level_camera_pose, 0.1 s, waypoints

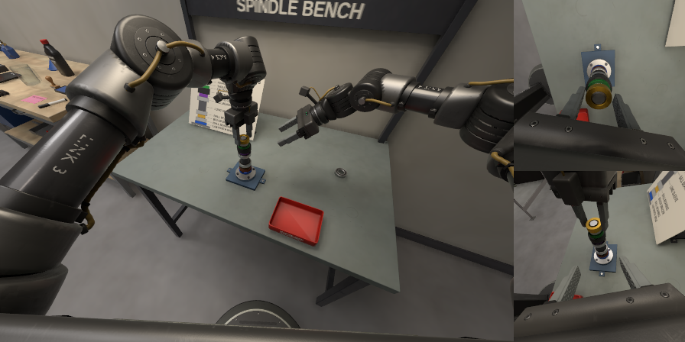R 88 384 517, -76 64 10, 13 0 99, 72. L -49 409 536, 0 100 0, 64 0 77, 51. Camera 624, 0 74 67, 100 0 0
R522596379424564510513500599072 L488602384500600500564500577051

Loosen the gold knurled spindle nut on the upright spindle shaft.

R522596379424564509512500599072 L488603384500600500599500514051
